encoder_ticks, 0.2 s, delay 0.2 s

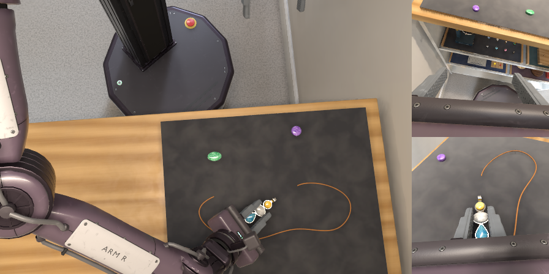R joints 58 38 -87 54 -42 37 -156, 562 -158 34, 8 77 -63, 99 -11 0, 23. L joints -64 8 11 141 -38 -29 -169, 258 149 108, 55 -40 -73, -53 -85 7, 110. Torso joints 829. Base. Camera 433 -218 840, -9 10 -99, 67 74 2
2706,2483,1056,2668,1567,2474,275,23,1317,2143,2174,3658,1614,1717,125,110,829,0,0,2048

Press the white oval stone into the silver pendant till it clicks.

2706,2475,1050,2655,1567,2482,271,0,1317,2143,2174,3657,1614,1717,124,110,829,0,0,2048
